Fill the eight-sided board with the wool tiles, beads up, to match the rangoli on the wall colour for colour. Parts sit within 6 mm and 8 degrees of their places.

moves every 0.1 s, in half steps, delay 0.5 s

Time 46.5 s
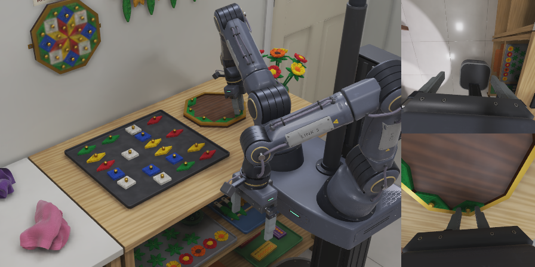C533 R542789728518598489551500586031e527673684 L533731496500600500441500581110e604640504

R431494403501528502500
R434496399499528503500
R435498397498528501500
R437498397500528500500
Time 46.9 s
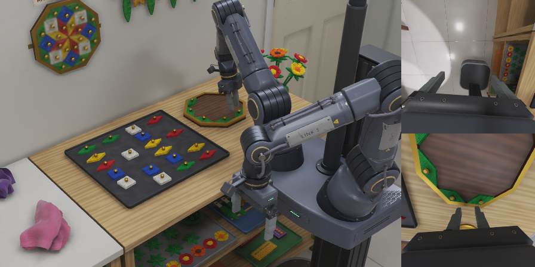C533 R532781717517598488558500582031e523663674 L533731496500600500441500581110e604640504

R442498397501526502500
R443498395501526502500
R444498394501528502500
R445498391501528502500
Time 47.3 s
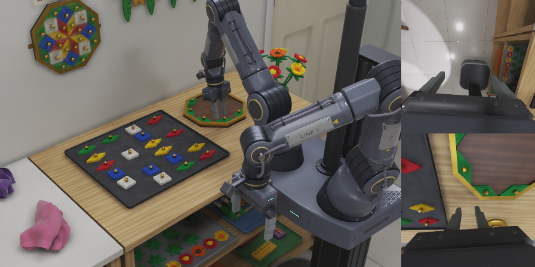C533 R516781694513598485574500567031e519657664 L533731496500600500441500581110e604640504

R451500393500528500500
R454502391498528501500
R456508390499528503500
R462518397501526502500
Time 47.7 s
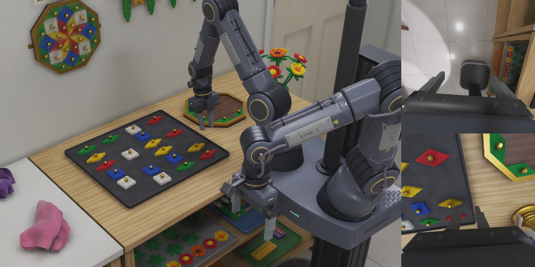C533 R503781672510598485586500551031e517652655 L533731496500600500441500581110e604640504

R470534416500522500500
R479548441500518500500
R489546472
R500536491
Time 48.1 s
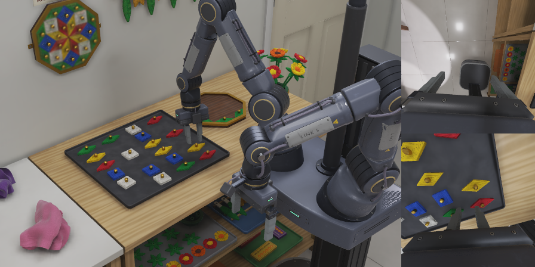C533 R494781652506598483593500536031e514650648 L533731496500600500441500581110e604640504

R503520501
hold
hold
hold
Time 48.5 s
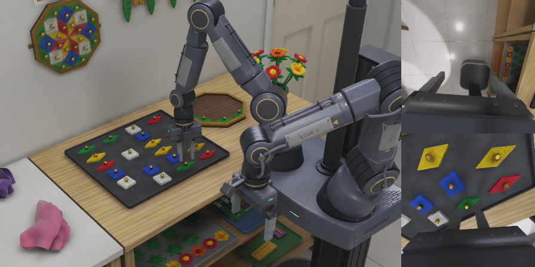C533 R489791639505598483597499524031e504656644 L533731496500600500441500581110e604640504

R502498499500500500477
hold
hold
hold
hold
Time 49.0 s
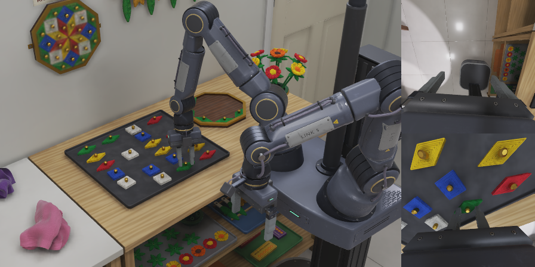C533 R489793639504598483597500524031e502658646 L533731496500600500441500581110e604640504

hold
hold
R503498501500500500496
R503486501
R502464504
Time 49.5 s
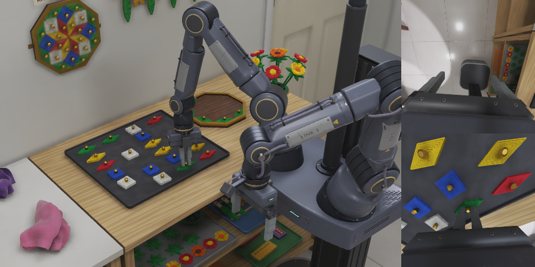C533 R489793639505598483597500524011e502658646 L533731496500600500441500581110e604640504

R508444519501496502500e549458498
R516434546501490502500e564454509
R527444574500482500500e559466516
R533462594499474498500e540484519
R536482603500468500500
R535494606500466500500
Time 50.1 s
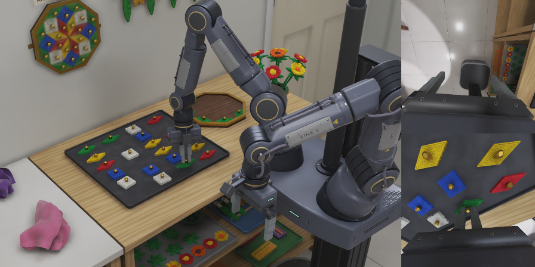C533 R490785642504599484597500526011e508653645 L533731496500600500441500581110e604640504

R538498607500464500500
R539500609500464500500
R540500608502466499500
R540500608502466499500
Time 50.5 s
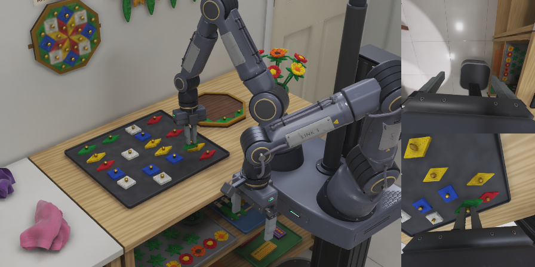C533 R496778658507598484591500541011e517649649 L533731496500600500441500581110e604640504

R543498609501464502500
R543498604501464502500
R545498603500466500500
R546500605502466499500
